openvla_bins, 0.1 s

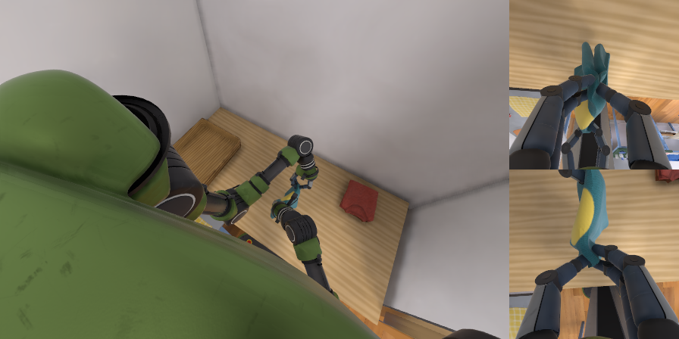R 135 172 766, 23 10 97, 83 50 -25, 0, tips 0 -11 143, 12 5 146, -12 2 146. L 206 77 813, -11 60 79, 83 49 -25, 0, tips 0 9 144, 12 -7 146, -12 -8 146. Base. Camera 1022, 0 -45 -89

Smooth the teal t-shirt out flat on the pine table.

128 129 129 128 128 128 0 128 128 128 128 128 128 128 128 128 128 129 129 128 128 128 0 128 128 128 128 128 128 128 128 128 128 128 128
